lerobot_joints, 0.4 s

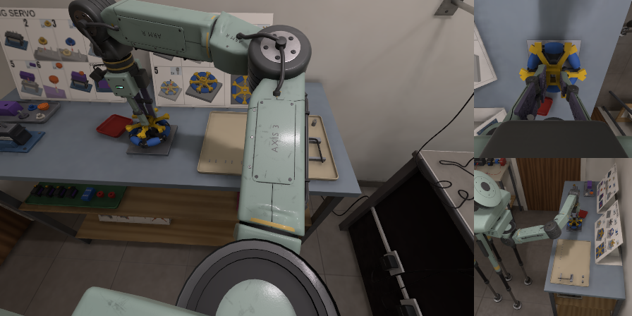R joints 2 111 -88 87 -69 94 -13, 621 374 103, 0 -2 -100, -99 -16 0, 23. Torso joints 606. Base. Camera 229 17 489, 60 13 -79, 21 -98 0
{"j1.pos": 2.3, "j2.pos": 111.3, "j3.pos": -87.7, "j4.pos": 87.2, "j5.pos": -69.0, "j6.pos": 94.1, "j7.pos": -13.2, "grip.pos": 19, "t1.pos": 606.1, "forward.pos": 0.0, "left.pos": 0.0, "turn_left.pos": 0.0}

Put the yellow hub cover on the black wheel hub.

{"j1.pos": 1.8, "j2.pos": 110.7, "j3.pos": -88.0, "j4.pos": 87.5, "j5.pos": -69.6, "j6.pos": 93.1, "j7.pos": -12.9, "grip.pos": 12, "t1.pos": 606.1, "forward.pos": 0.0, "left.pos": 0.1, "turn_left.pos": 0.0}
